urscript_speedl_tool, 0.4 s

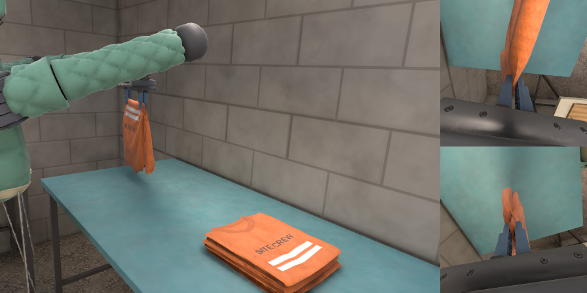R -348 157 1446, 0 100 0, -83 1 -56, 7. L -464 155 1618, 0 100 0, -83 0 -56, 7. Base. Camera 1343, 1 22 98, 100 -6 0

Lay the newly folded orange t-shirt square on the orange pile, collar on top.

speedl(in_tool([-0.020, 0.069, 0.000, 0.00, 0.01, 0.68]), a=5) # right
rq_move(240) # right
speedl(in_tool([-0.002, -0.069, 0.000, 0.00, 0.01, 0.68]), a=5) # left
rq_move(244) # left
set_base([0.000, 0.000, 0.000])
